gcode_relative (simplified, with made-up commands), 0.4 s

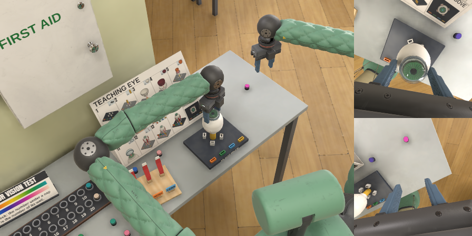R 765 -325 241, 0 0 -100, -1 -100 0, 51. L 675 -45 181, 0 0 -100, 49 -87 0, 68. Base. Camera -231 373 1418, 60 -18 -78, -38 -92 -8

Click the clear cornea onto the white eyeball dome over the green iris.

T2 G91 G1 X-0.2 Y-0.2 Z27.0
